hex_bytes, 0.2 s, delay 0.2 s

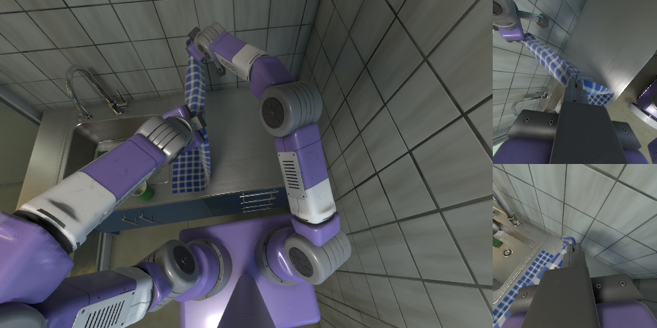R -171 515 679, -39 58 72, 70 -31 64, 2. L -135 493 346, 7 72 69, 41 61 -68, 3. Camera 974, 0 91 41, 100 0 0

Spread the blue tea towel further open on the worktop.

6638868887F276A7F2F7788692294478487A7D0F74
